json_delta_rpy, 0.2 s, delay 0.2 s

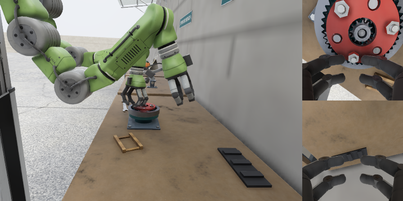R 547 -352 197, 40 -13 -91, 48 87 8, 25, tips 18 -21 131, 18 21 130, -18 20 131, -18 -20 131. L 452 -33 89, -9 -6 -99, 53 -85 0, 25, tips 18 21 130, 18 -20 131, -18 -20 130, -18 20 130. Base. Camera 257 -848 346, 31 91 -26, 95 -31 5

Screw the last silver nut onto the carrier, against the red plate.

{"left": {"position": {"x": 7.1, "y": -3.1, "z": 0.4}, "rotation": {"roll": -0.4, "pitch": 0.3, "yaw": 24.4}}}
